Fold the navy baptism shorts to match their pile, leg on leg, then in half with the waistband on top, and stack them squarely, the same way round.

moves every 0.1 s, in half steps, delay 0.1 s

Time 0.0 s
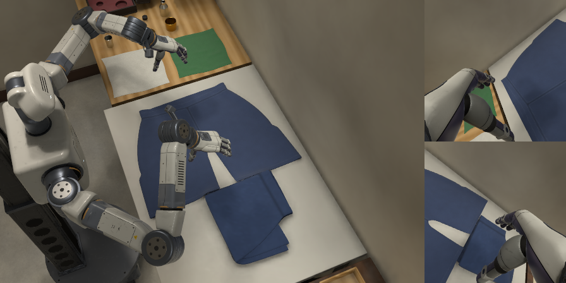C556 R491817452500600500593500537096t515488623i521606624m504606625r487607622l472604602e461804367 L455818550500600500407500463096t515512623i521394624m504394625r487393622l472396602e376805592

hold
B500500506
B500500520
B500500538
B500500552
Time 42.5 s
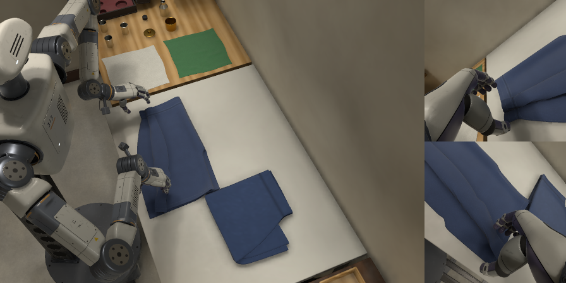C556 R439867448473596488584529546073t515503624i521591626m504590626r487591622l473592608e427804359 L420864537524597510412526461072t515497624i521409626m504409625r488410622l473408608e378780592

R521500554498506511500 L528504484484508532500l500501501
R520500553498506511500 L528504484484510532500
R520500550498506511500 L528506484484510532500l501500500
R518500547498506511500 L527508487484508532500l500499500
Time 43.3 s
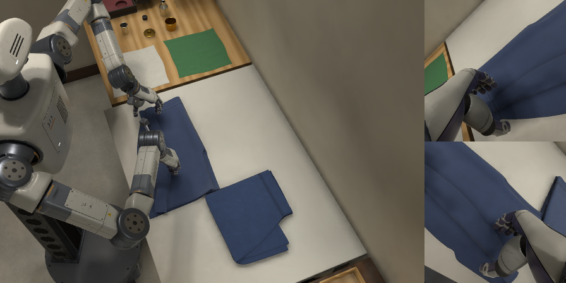C556 R445867468458590487582544538073t515502624i521591626m504590626r487591622l473593608e436805382 L430867530480597489407477472073t515497624i521409626m504409625r488409622l472408608e382773593

R508536524501502504500 L521532489488506524500
R507542520500502503500 L520540490491504522500
R507542515498502504500e489522526 L517544492495504519500
R505534514 L515538493495504516500
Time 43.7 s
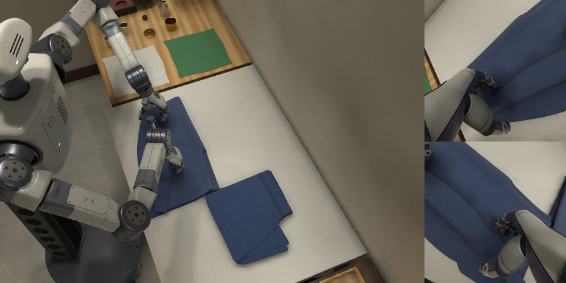C556 R447873473454588488580547536073t515502624i521591626m504590626r487591622l473593608e435807388 L434873528462591483411459478073t515497624i521409626m504409625r488409622l472408608e387779591

R503522508 L508524497
hold
hold
hold
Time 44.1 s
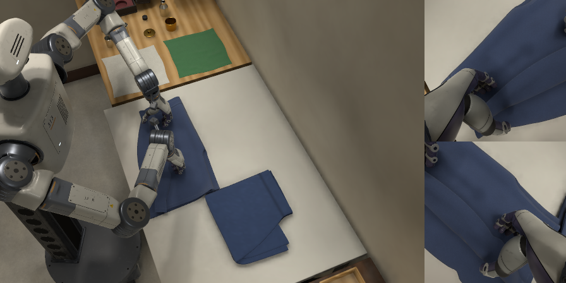C556 R448878475453587487580548536073t515502624i521591626m504590626r487591622l473593608e434810392 L435878527455587482414452481073t515497624i521409626m504409625r488409622l472408608e390784589

hold
R488502497 L490504497
R474506492 L480506493
R466504488 L473506491
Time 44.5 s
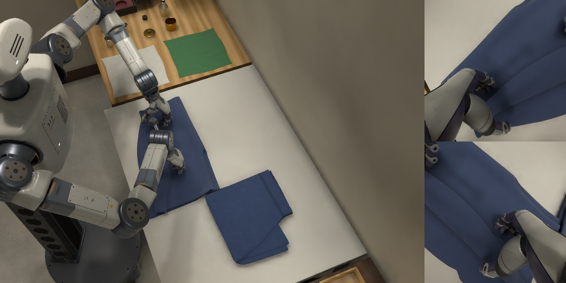C556 R447878475453587487580548536073t515502624i521591626m504590626r487591622l473593608e434810391 L435878527455588482414452481073t515497624i521409626m504409625r488409622l472408608e390784589

R467500487 L473502491500498500500
R469500486501500502500 L473500491
R467502487 L473500491
R467502487 L473500491
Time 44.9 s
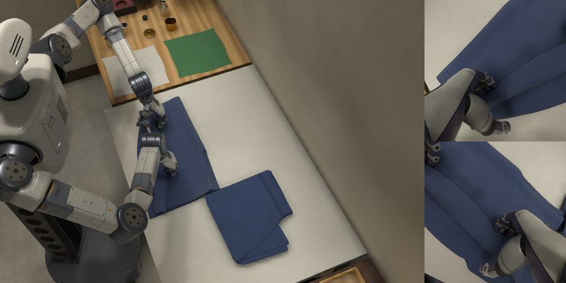C556 R441879473453587488580548536073t515502624i521591626m504591626r487591622l473593608e433811387 L429879525455588481414452480073t515497624i521409626m504409625r488409622l472408608e389784589

R467500487 L470500490
R467498487 L470500490
R467500487 L473500491
R467502487 L473500491
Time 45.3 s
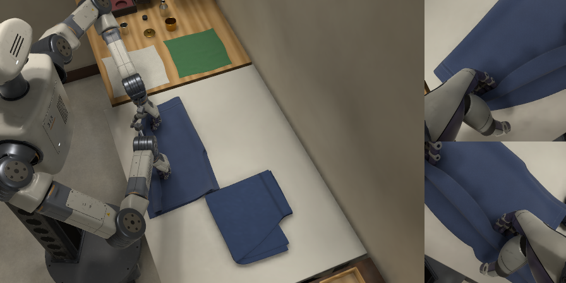C556 R434879470453587488580548536073t515502624i521591626m504591626r487591622l473593608e431812384 L423879523456588481414452480073t515497624i521409626m504409625r488409622l472408608e387783590

R467500487 L472500489
R468500484 L472500489
R471500485e486510485 L472500489
R480500490 L482500493
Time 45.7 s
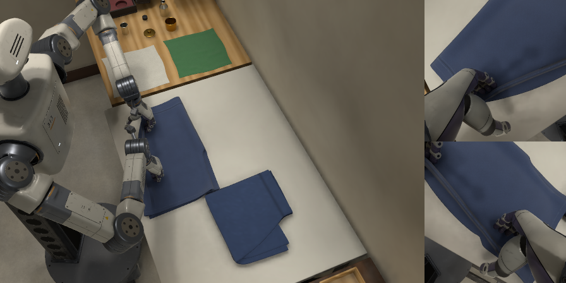C556 R427879467453587488580548536073t515502624i521591626m504591626r487591622l473593608e430813380 L418879521455588481414452480073t515497624i521409626m504409625r488409622l472408608e386783590

hold
hold
hold
hold
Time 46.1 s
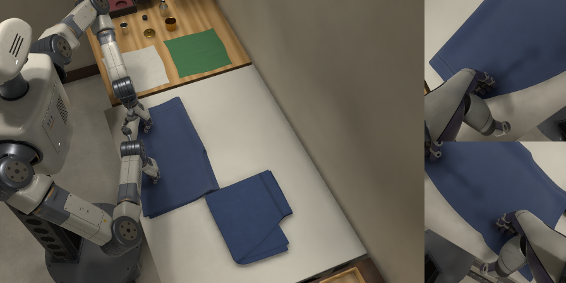C556 R425879466453587488580548536073t515502624i521591626m504591626r487591622l473593608e428814379 L415879520456588481414452480073t515497624i521409626m504409625r488409622l472408608e385783590

R500496500t500507501i500496500m500495500r500496500l500492501 L503486500499506498500t500493501i500509500m500505500r500505500l500505501
R500494500t500507501 L507472502498512497500l500505501
R500492500t500505500i500496500m500495500r500496500 L511464504496516495500t500495500i500503500m500505500r500505500l500504500
R501490502i500496500m500495500r500495500 L514464505498518494500t500498500i500502500m500505500r500505500
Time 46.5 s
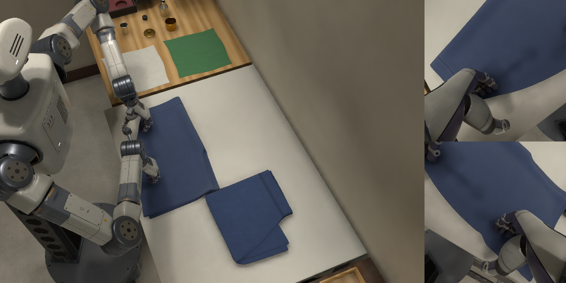C556 R425878466453587488580548536065t515507625i521588626m504587626r487588622l473586609e428814379 L416876520456588482413453484063t515492625i521416626m504413625r488412622l473414610e385781591

R501490502t500502500i500496500 L516470505497520492500t500498500l499498499
R501488502t500500499i500500499m500499500r500494500l500497500 L518478507494522492500t500497500m500501500r500506500l499502498
R502488499t500509499i500496499m500497499r500499500l500500501 L522482509494526492500t501485498i500507499m500503499r500501500l499498498
R502488499t500502500i500498500m500499500l500501500 L524482509496528491500t500496500i500502500m500502500
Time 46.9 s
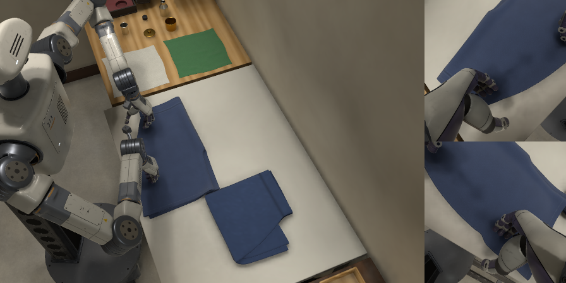C556 R425876466453587488580548536058t515510625i521584625m504582626r488583622l473584609e429813379 L419870521458590486410457498057t515489625i521418626m504417625r488418622l473418611e383776592

R503488500 L526482511494530489500t500503500i500499500m500501500
R503486500 L526484511493530488500
R503484500 L528484514492530489500i500498500
R502486499 L529484515493532490500
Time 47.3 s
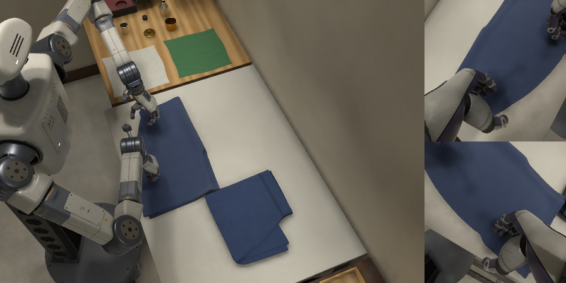C556 R426874466453587488580548536054t515512624i521582625m504582626r487583622l473584609e430812379 L424867523462592491408464518053t515487624i521419626m504419625r488418622l472415609e382772593

R503486500 L532484516494534489500
R504486499 L535486516493534488500
R504484499 L539486518493534488500
R504484499 L540486520493536488500
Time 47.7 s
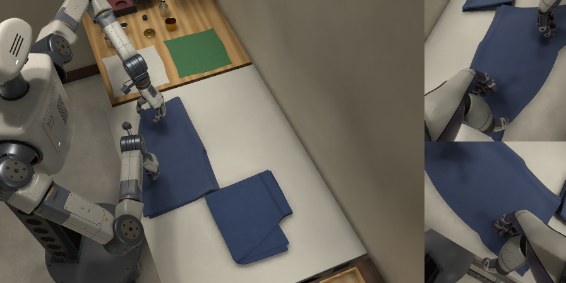C556 R426871466453587488580548536055t515512625i521582625m504582626r487583622l473585609e431811379 L431864526467594495413472541054t515488624i521418626m504419625r488418622l472415609e380768594

R506484501 L541488521493536488500
R506484501 L543490523492536486500
R504486499 L545490523492536486500
R504486499 L547490525493536488500
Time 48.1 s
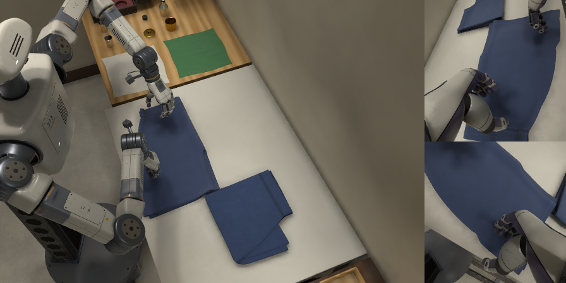C556 R427867466453587488580548536055t515512625i521582625m504582626r487583622l473585609e432809379 L440861531475597497424482562054t515488624i521418626m504419625r488418622l472415609e381768594

R506486498 L548490526493536488500
R507484500 L548492526493536488500
R507486500 L548494526492534489500
R507486500 L551494527492534489500e530516493
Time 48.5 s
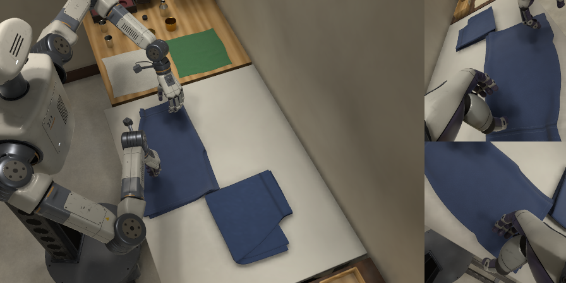C556 R428864466453587488580548536055t515512625i521582625m504582626r487583622l473585609e433808378 L450859536483598497440492580054t515488624i521418626m504419625r488418622l472415609e384770593

R506488498 L552496528493532488500e533520490
R506488498 L553496530495532486500
R506488498 L549498528494530489500
R507488500 L549496528494530489500
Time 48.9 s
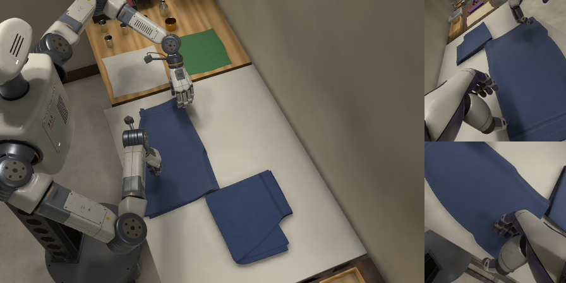C556 R430862465453587488580548536055t515512625i521582625m504582626r487583622l473585609e434807378 L460858542490599495460500592054t515488624i521418626m504419625r488418622l472415609e390775591

R507488500 L548498526496528491500
R506490498 L545500526496526491500
R506490498 L544500524496524491500
R506492498 L540500522497522492500
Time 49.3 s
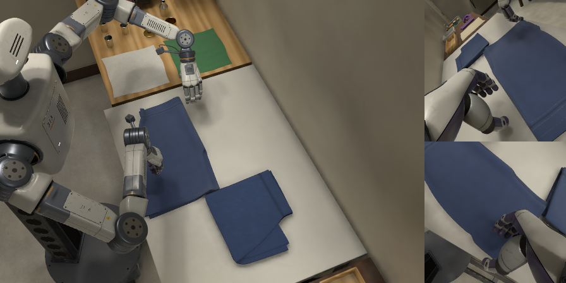C556 R431859465453587488580548536055t515512625i521582625m504582626r487583622l473585609e435805378 L470858547496600493479506598054t515488624i521418626m504419625r488418622l472415609e397781588

R504492499 L537500519498518494500
R504494499 L532500519496516495500
L521500511498510497500
hold
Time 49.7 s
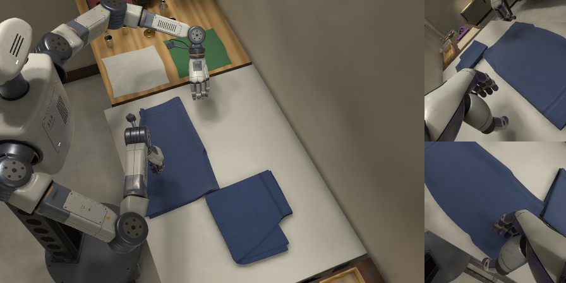C556 R432858465453587488580548536055t515512625i521582625m504582626r487583622l473585609e435804378 L478858551499599490493510599054t515488624i521418626m504419625r488418622l472415609e405785583

L500500500
hold
hold
R500500500
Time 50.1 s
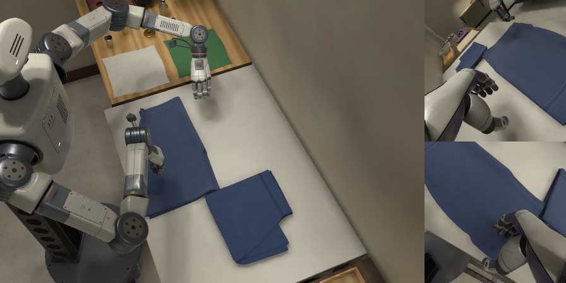C556 R432858465453587488580548536055t515512625i521582625m504582626r487583622l473585609e435804377 L479858552500599490495510599054t515488624i521418626m504419625r488418622l472415609e406786583

R499498498
R495498496498500504500
R491498492496500505500
R487498490494500509500e506488498
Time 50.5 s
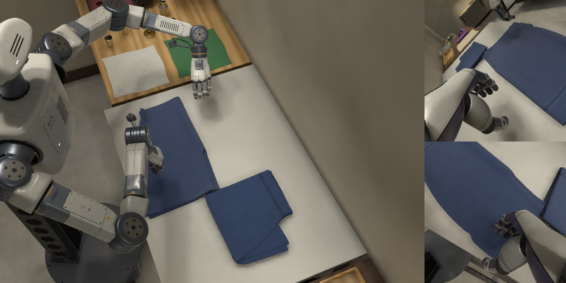C556 R431857464451586487579550536055t515512625i521582625m504582626r487583622l473585609e435804377 L479858552500599490495510599054t515488624i521418626m504419625r488418622l472415609e406786583

R485498487494502512500e510480497
R482496483492504516500e512476496
R477494480491504517500e514476495
R473490475490504520500e514472495
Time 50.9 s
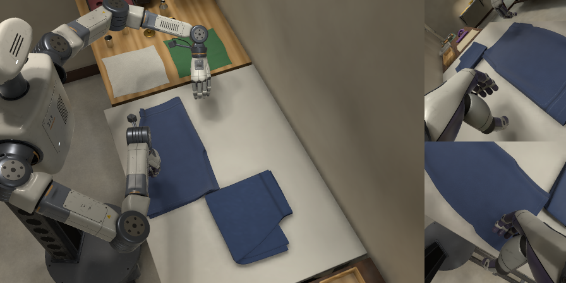C556 R428857461444581484575558532055t515512625i521582625m504582626r487583622l473585609e437801377 L479858552500599490495510599054t515488624i521418626m504419625r488418622l472415609e406786583

R471488472487506523500e515468493
R470484470485508527500e515462493
R465482474487510530500e515462493
R452482494497516535500e511468492
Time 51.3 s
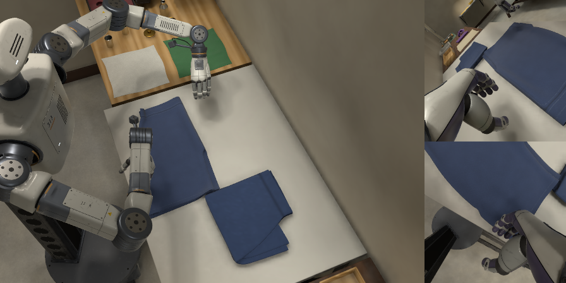C556 R421853455430569480565572523054t515512625i521582625m504582626r487583622l473585609e440795376 L479858552500599490495510599054t515488624i521418626m504419625r488418622l472415609e406786583

R441484528515522539500e504486495
R436486561528526539500e498504497
R439484579536532538500e493516498
R447476588539536541500e490522497
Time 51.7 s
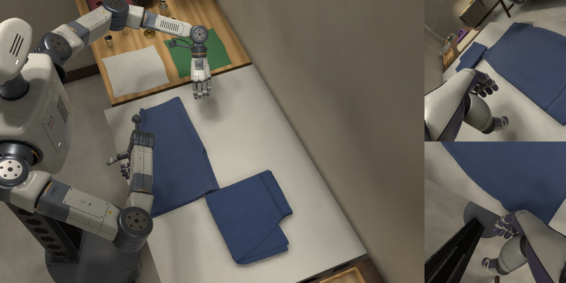C556 R408850463413549499548585523055t515512625i521582625m504582626r487583622l473585609e441791374 L479858552500599490495510599054t515488624i521418626m504419625r488418622l472415609e406786583

R457468588539542541500e489522496
R468460590537546542500e489522496
R483456586536550543500e487524493
R502452584534556544500e485524494
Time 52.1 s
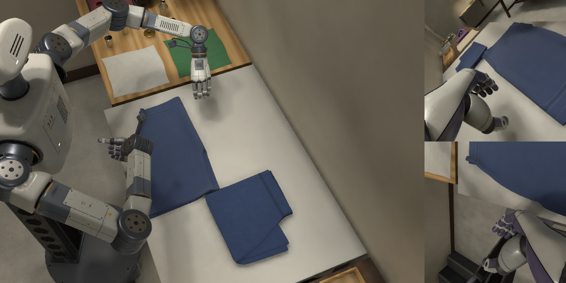C556 R400841482408519534531589534055t515512625i521582625m504582626r487583622l473585609e439795374 L479858552500599490495510599054t515488624i521418626m504419625r488418622l472415609e406786583

R519452578532562546500e485524494
R539454571528566549500e486524495
R565454566519572558500e489520498
R593454560507574575500e495512506
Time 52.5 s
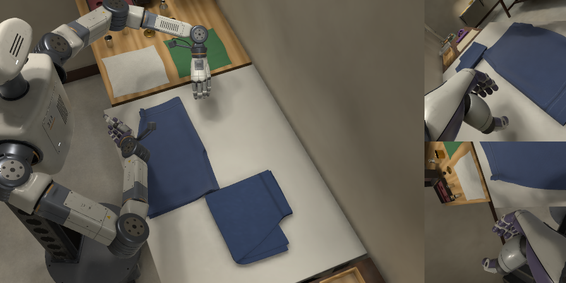C556 R406830499431480570517589542055t515512625i521582625m504582626r487583622l473585609e437799374 L479858552500599490495510599054t515488624i521418626m504419625r488418622l472415609e406786583

R612458551498572587500e501504512
R619468540496568594500e505498514
R620480529494564595500
R617496519494562595500
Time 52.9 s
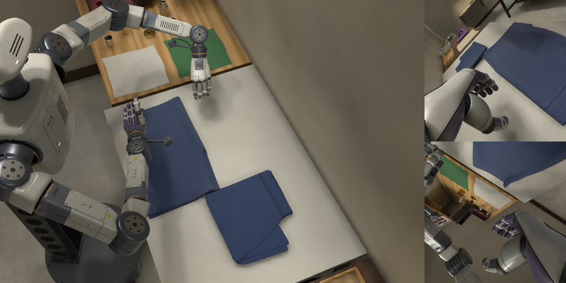C556 R430822509492457590481589541055t515512625i521582625m504582626r487583622l473585609e437801376 L479858552500599490495510599054t515488624i521418626m504419625r488418622l472415609e406786583

R614510508494560595500
R603524499494560595500
R594534491495558592500
R579544485494556590500e507496515
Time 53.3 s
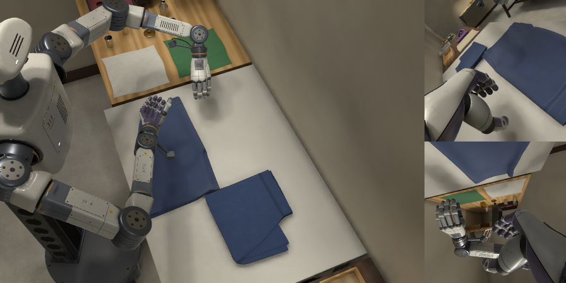C556 R455825510553478582447567553055t515512625i521582625m504582626r487583622l473585609e438799379 L479858552500599490495510599054t515488624i521418626m504419625r488418622l472415609e406786583

R564552479494556588500
R546554475493554586500
R532556473493552583500
R518554474492548579500
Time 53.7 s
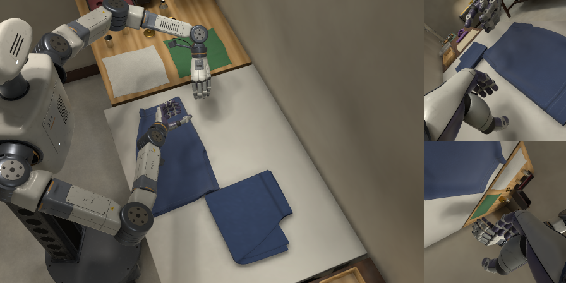C556 R468837505580524555440533573055t515512625i521582625m504582626r487583622l473585609e439799382 L479858552500599490495510599054t515488624i521418626m504419625r488418622l472415609e406786583

R505552474491546574500
R493546475490544573500
R483542475489542568500
R476534478490538563500
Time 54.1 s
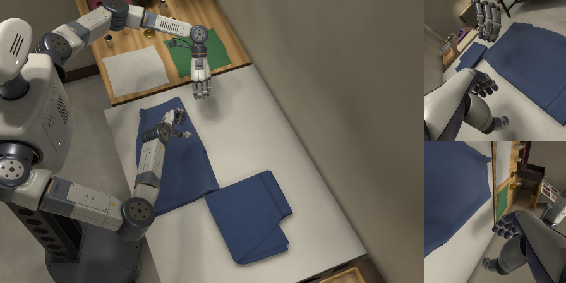C556 R469850498569568527455510589055t515512625i521582625m504582626r487583622l473585609e441797385 L479858552500599490495510599054t515488624i521418626m504419625r488418622l472415609e406786583

R470528480491534560500
R467522483490532556500
R465516484490528550500e504494509
R466512485490524546500e504492509
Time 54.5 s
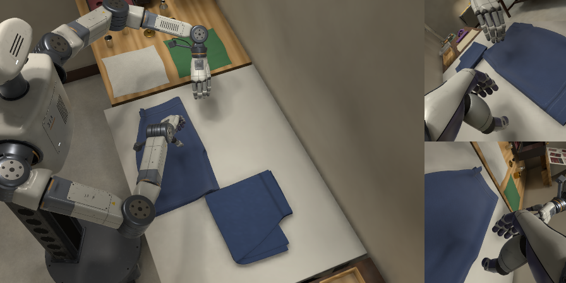C556 R461856494540591507475503597055t515512625i521582625m504582626r487583622l473585609e441797387 L479858552500599490495510599054t515488624i521418626m504419625r488418622l472415609e406786583

R469506489490522540500e504492509
R470504493491518534500e503496508
R472502493492516529500e502498506
R478500494494512525500e501498504
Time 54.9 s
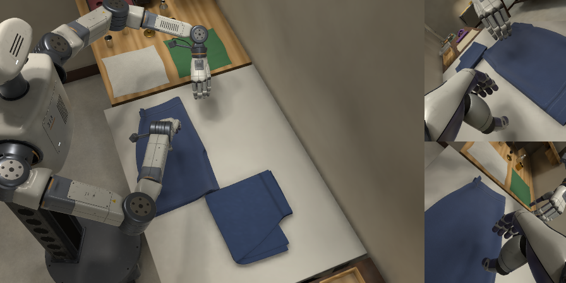C556 R454858491514599497489504599055t515512625i521582625m504582626r487583622l473585609e441796388 L479858552500599490495510599054t515488624i521418626m504419625r488418622l472415609e406786583

R484498495495510519500
R488498497495508514500
R492498499499504508500
hold
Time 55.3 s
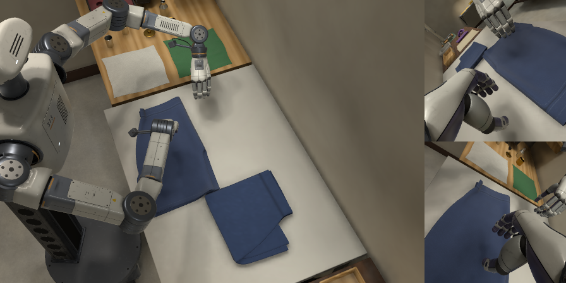C556 R450857490501600493495507600055t515512625i521582625m504582626r487583622l473585609e442796389 L479858552500599490495510599054t515488624i521418626m504419625r488418622l472415609e406786583

hold
hold
B500500507
B500500521
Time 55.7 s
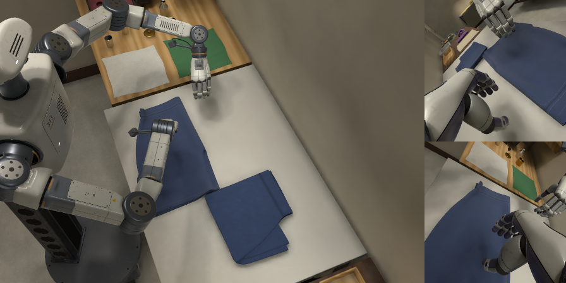C556 R450857490500600494495506600055t515512625i521582625m504582626r487583622l473585609e441796389 L479858552500599490495510599054t515488624i521418626m504419625r488418622l472415609e406786583

B500500538
B500500553
B500500562
B500500565
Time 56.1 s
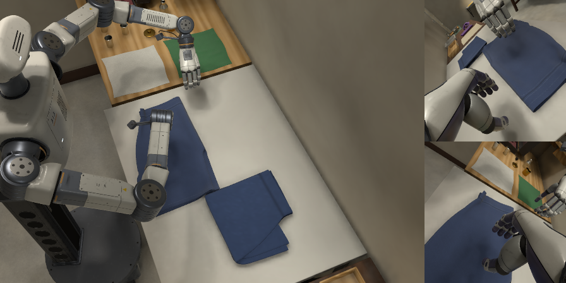C556 R444857502501600494482506598055t515512625i521582625m504582626r487583622l473585609e448796399 L465858568501599490482510598055t515488624i521418626m504419625r488418622l472415609e392786588

B500500563
B500500555
B500500543
B500500528
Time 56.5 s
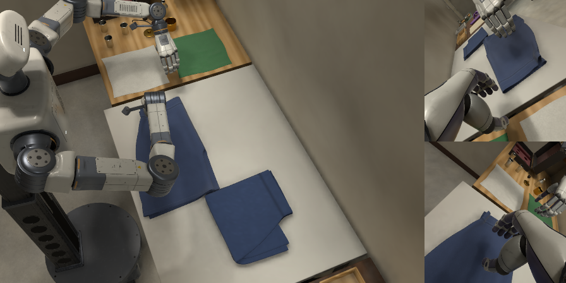C556 R434857519503600494465507593055t515512625i521582625m504582626r487583622l473585609e456796418 L443858587503599490465510593055t515488624i521418626m504419625r488418622l472415609e366786593

hold
R502500499500500500500
hold
hold
